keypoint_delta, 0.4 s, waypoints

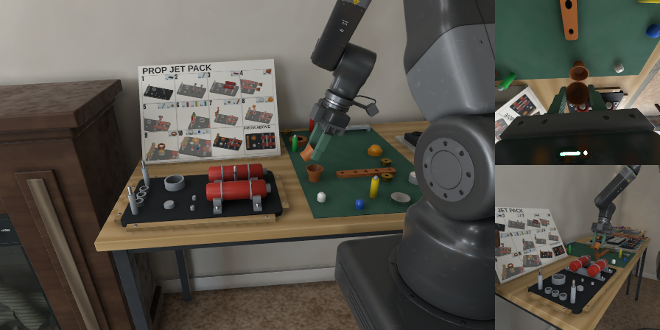R 152 344 741, -37 93 0, 8 3 -100, 41. Camera 1229, -2 45 89, 100 4 0

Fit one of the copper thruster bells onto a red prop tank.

R502553443415441481412437499
